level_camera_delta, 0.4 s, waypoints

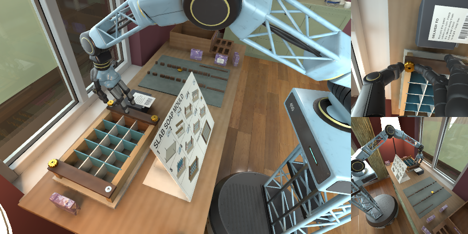R -261 605 673, -1 100 0, 95 1 -30, 23, tips 0 -25 176, 30 95 176, 0 22 178, -30 94 176. Base. Camera 726, 4 72 70, 100 -6 0

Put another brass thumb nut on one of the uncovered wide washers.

R500501499500524500485t500511496i500500500m500483494r500501500 B500500500
